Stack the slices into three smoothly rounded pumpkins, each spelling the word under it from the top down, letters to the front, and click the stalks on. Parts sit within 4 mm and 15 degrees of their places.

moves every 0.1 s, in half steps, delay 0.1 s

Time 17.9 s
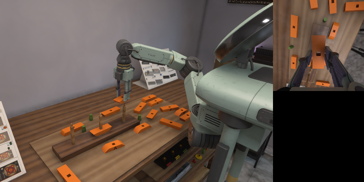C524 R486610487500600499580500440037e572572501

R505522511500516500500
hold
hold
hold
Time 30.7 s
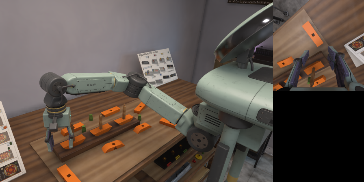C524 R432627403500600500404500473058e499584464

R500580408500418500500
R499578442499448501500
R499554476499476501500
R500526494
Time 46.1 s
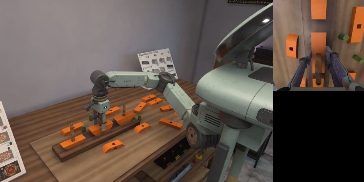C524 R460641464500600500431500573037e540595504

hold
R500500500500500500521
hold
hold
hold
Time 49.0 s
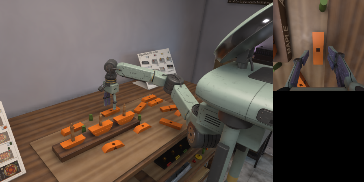C524 R465644524500600500428500570058e553599509

R501540499
R500548500
R500540500
R500526500
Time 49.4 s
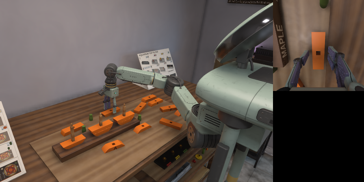C524 R465651524500600500428500570058e554602509

hold
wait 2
R500500500500500500470
hold
hold
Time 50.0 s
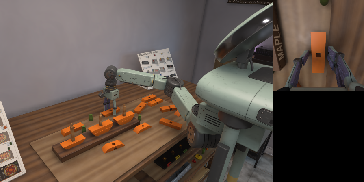C524 R465654524500600500428500570058e554604510

hold
hold
hold
hold
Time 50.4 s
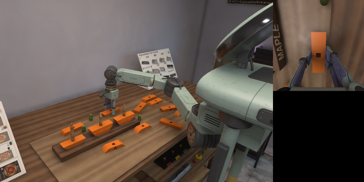C524 R465654524500600500428500570038e554604510

hold
R500484500
R500458497
R492436474
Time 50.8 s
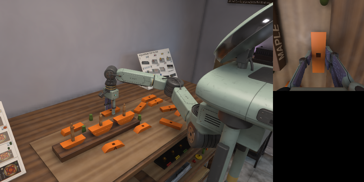C524 R465653524500600500428500570037e554603510

R477430436
R465436406
R458440390
R459444389499502499500
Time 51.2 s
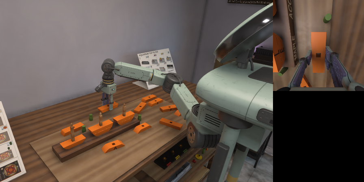C524 R463641516500600500428499570037e550596507

R459448392
R458450388
R458452388500502500500
R458452385
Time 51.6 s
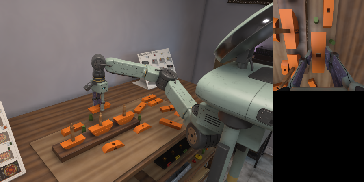C524 R453629491500600500429500570037e540589502

R458454385499502501500
R458458388
R457460383499502501500
R457466383500502500500
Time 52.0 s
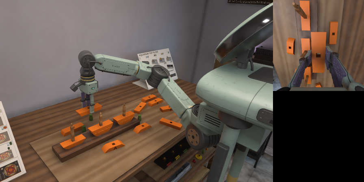C524 R444619467500600500430500571037e527583493

R458472385
R462486398
R471506427499502501500
R484516457
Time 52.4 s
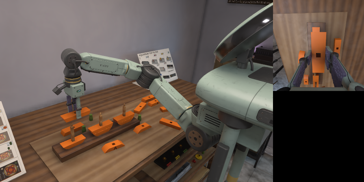C524 R435614444500600500431500572037e514579480

hold
hold
hold
R500500500
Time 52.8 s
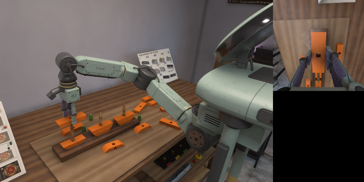C524 R433616439500600500431500573037e511580477

R500510500
R500524500
R500540500
R500548500
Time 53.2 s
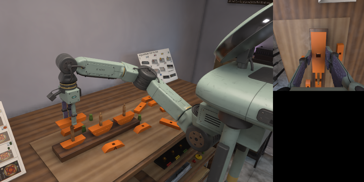C524 R433617439500600500431500573037e511581478

R500560500
R499580501
R499586501
R500572500
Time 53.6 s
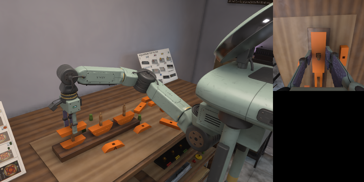C524 R433630438500600500431500573037e511586481

R501542499
R501518499
R500504500
hold
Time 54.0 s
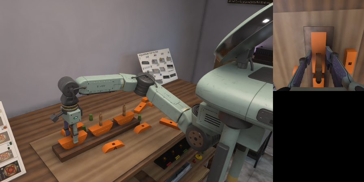C524 R433641438500600500431500573037e511591483

hold
R500500500500500500521
hold
hold
hold
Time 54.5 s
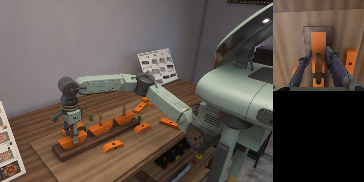C524 R433641438500600500431500573043e511591483

hold
hold
R500482500
R501450501
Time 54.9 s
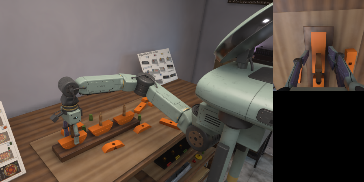C524 R433641438500600500431500573058e511591483

R518426516
R549418542500504500500
R577432568500506500500
R595446584500508500500e594478562
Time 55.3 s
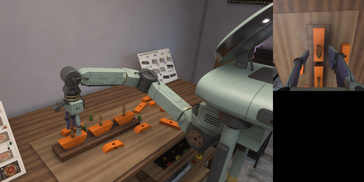C524 R437629442500600500432500573058e515585485

R602462588501508499500e601492564
R606472592500508497500e609498561
R606480592500508497500
R606484592500508497500
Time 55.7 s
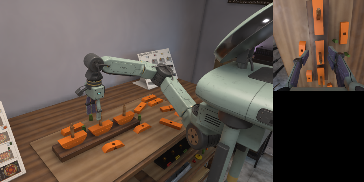C524 R455620457499600500436499576058e536582497

R609488592500508497500
R607490591499508499500
R609494592499508499500e623512520
R609496595500508497500e631494503
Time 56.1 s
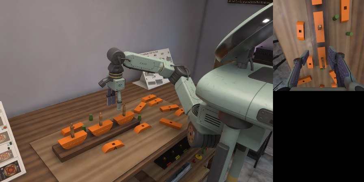C524 R477617475499600500440500580058e561584505

R607500594501508499500e626496495
R609502592501508499500e623498486
R607506591499508499500e615498478
R605508591500508497500e605502473
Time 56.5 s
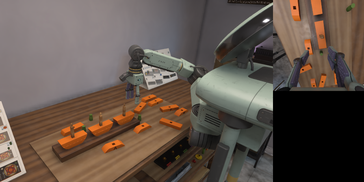C524 R502616496499600500445499584058e587584505

R606512592501508499500e601500466
R606516592501508499500e593500463
R605520591501508499500e580512467
R605526591500508500500e570522471
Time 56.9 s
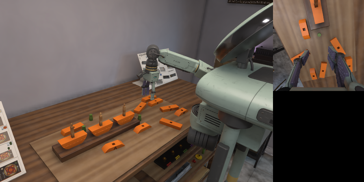C524 R523618515500600500450500586058e608584498

R602534588500508500500e564510466
R602542588501508499500e557508467
R595556581501508499500e547524477
R585574573501508499500
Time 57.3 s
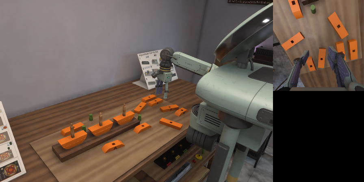C524 R545625533499600500455500589058e622587492

R567582558
R539578535501502499500
R515558516
R503528506
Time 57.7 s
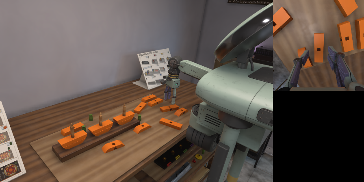C524 R559638544500600500458500591058e629596489

hold
hold
R499500499
R499512499
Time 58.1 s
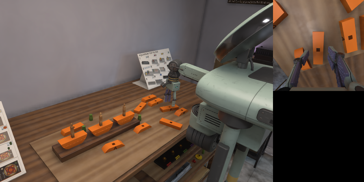C524 R560644545500600500458500591058e629598490

R500530500
R501544499
R500546500
R500534500
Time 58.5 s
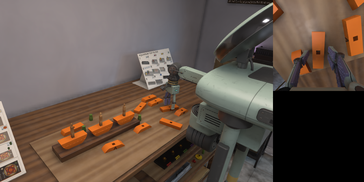C524 R560650545500600500458500591058e630600490

hold
R500504500
hold
hold
R500500500500500500470
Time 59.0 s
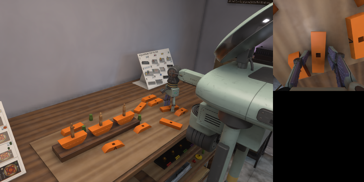C524 R560654545500600500458500591058e630602490

hold
hold
hold
hold
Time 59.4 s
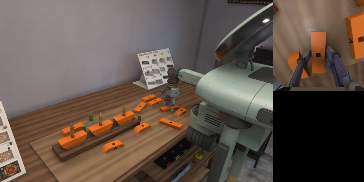C524 R560654545500600500458500591042e630602490

hold
hold
hold
R500484500
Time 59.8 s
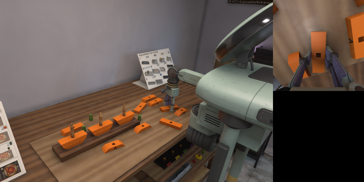C524 R560654545500600500458500591037e630602490

R500456500500502500500
R482432487500520500500
R454422464500552500500
R426424444500580500500
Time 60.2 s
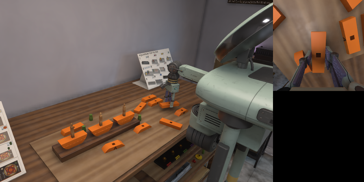C524 R557644543500600500467500595037e629598490

R413434434500596500500
R409446429499604501500
R406452426499606501500
R408456428499604501500e445454512
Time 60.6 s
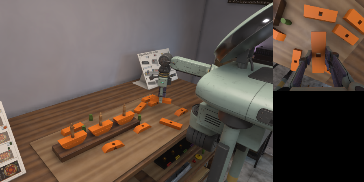C524 R540631530500600500535499594037e621585491

R411460431499600501500e443482525
R411464431499604501500e439480523
R411466431500604500500e432472519
R409466429500604500500e426466513
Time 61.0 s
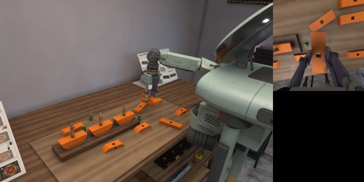C524 R521623516500600500588500548037e610577494

R408468431500604500500e421476516
R406470429499606501500e415488518
R406476429500606503500e408510528
R409482429501604501500e405514525
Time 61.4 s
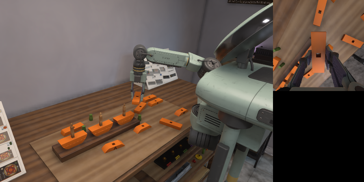C524 R502616501500600500597500476037e593571497

R429494444500584500500e422512517
R445504458500564500500e443500505
R471506478499536501500
hold
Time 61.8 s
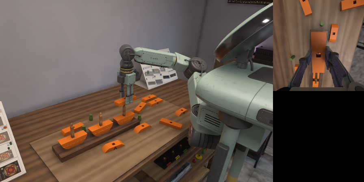C524 R488616491501600500571500429037e576573501

hold
hold
hold
hold
R500516500
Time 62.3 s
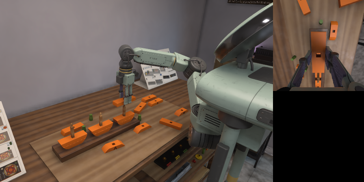C524 R487616490500600500569500428037e576573501

R500530500
R500540500
R500542500
R500556500
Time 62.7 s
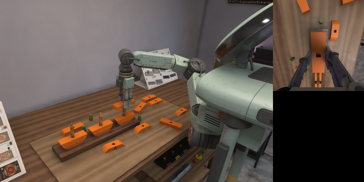C524 R487622490500600500569500428037e576574502

R500568500
R501562499500502500500
R501544499
R500524500
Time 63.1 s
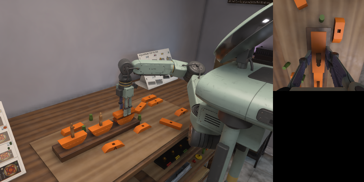C524 R488633490500600500569500428037e577579504

hold
hold
hold
R500500500500500500521
hold
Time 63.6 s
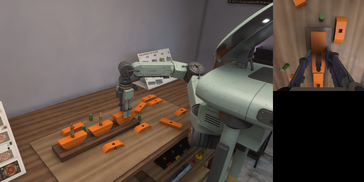C524 R488636490500600500569500427037e577580504

hold
hold
hold
hold
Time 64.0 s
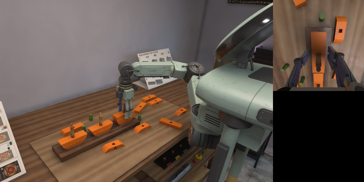C524 R488636490500600500569500427057e577580504

R500482500
R500452500500498500500e497486494
R507442513500474500500e501496499
R515462536500430500500e511522509
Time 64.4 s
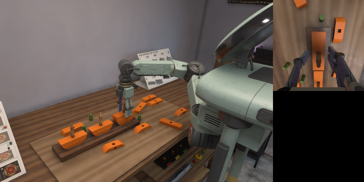C524 R488632490500600500569500428058e577579504

R523486556500396500500e518548519
R527500563500382500500
R529504561500380500500
R526508558501382499500
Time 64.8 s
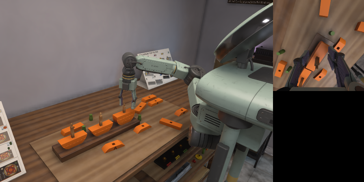C524 R492627500500600500598500482058e580586507

R526510558501382499500e523526506
R527512560500384500500e527518502
R527510557500388500500e527502496
R526512556501386501500e523504498
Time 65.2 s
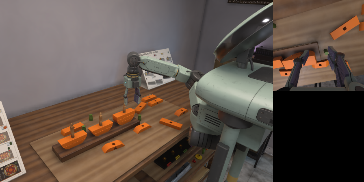C524 R497629512500600500580500560058e584593508

R525514557501386501500e524498496
R525516557500388500500e520502497
R526518558501386499500e518510499
R525522557501384501500e517504497
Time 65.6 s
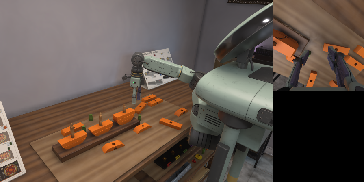C524 R503631523500600499513501599058e589593508

R526526558501384501500e520496495
R527530560500380500500e517496495
R525534554501390499500e510514502
R521542544501412499500
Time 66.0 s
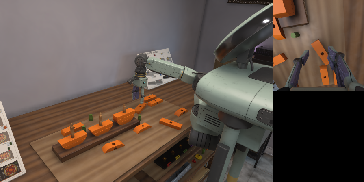C524 R508637535500600499436500577058e592594507

R514540529501440501500
R507526513501470501500
R501508504
hold
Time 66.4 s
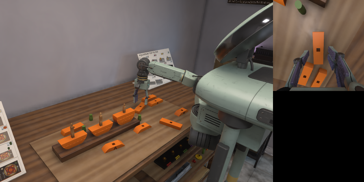C524 R512644542500600500408500540058e594599508

hold
R500520500
R500540500
R501548499
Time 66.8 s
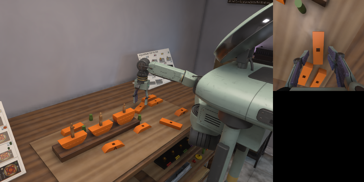C524 R511645542500600500408500540058e594600508

R501542499
R500524500
hold
R500500500
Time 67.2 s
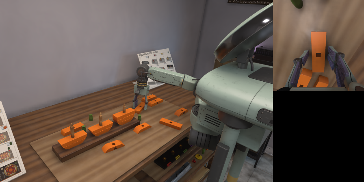C524 R512653542500600500408500540058e595604509

hold
hold
hold
R500500500500500500470
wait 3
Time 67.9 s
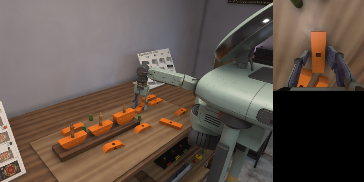C524 R512654542500600500408500540054e595604509

hold
hold
hold
hold
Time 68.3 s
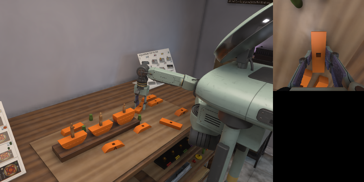C524 R512654542500600500408500540038e595604509

R500484500
R500454500
R492420489500502500500
R478398466499506499500
